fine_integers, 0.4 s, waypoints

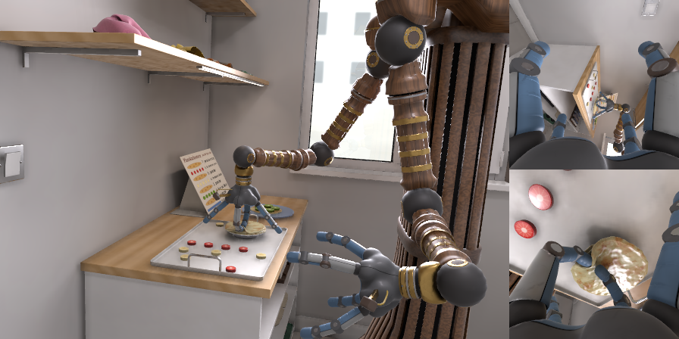R 551 -65 40, 0 -6 -100, -6 -100 6, 12, tips 0 -16 163, 146 0 157, 0 15 163, -144 0 160. L 239 561 142, 92 -31 -25, 39 62 67, 195, tips 0 110 179, 110 0 179, 0 -110 179, -110 0 179. Base. Camera 213 1417 512, 20 -97 -16, -98 -21 5
55088,-6452,3994,30792,-894,-30,1190,0,-1636,16260,14636,5,15705,-4,1513,16270,-14378,2,15966,23911,56129,14239,9555,15696,3165,19540,0,10973,17887,10971,3,17885,-38,-10998,17878,-10983,5,17879,0,0,0

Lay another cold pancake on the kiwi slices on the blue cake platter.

55063,-6261,4046,30851,-882,-47,54,0,-883,16259,14634,5,15718,-4,774,16275,-14606,2,15789,23906,56117,14248,9552,15681,3175,19540,0,10976,17883,10971,3,17885,0,-10976,17883,-10983,5,17879,12,4,1
